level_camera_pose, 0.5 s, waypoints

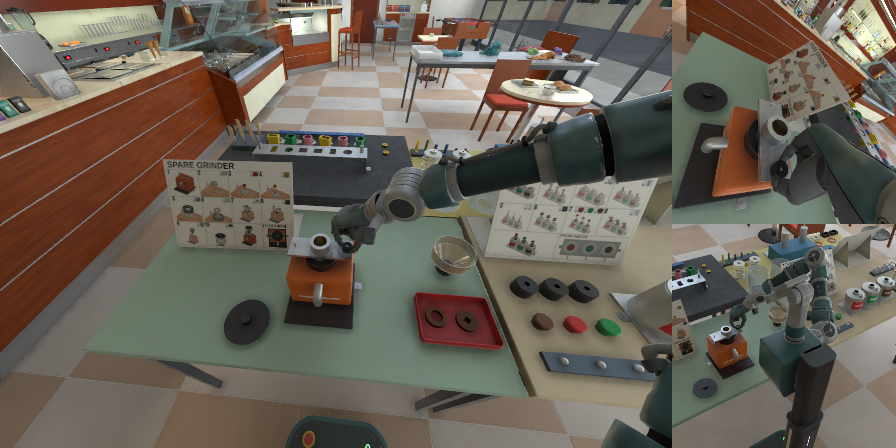R 27 436 348, 0 100 -1, -81 1 58, 10, tips 15 30 124, 16 64 125, 6 45 63, -10 42 56, -22 42 51. Base. Head 6 46. Camera 637, 0 72 69, 100 0 0
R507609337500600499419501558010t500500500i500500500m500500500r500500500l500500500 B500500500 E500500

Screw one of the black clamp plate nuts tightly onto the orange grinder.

R507609337500600499442501581000t502519494i502483494r499500501
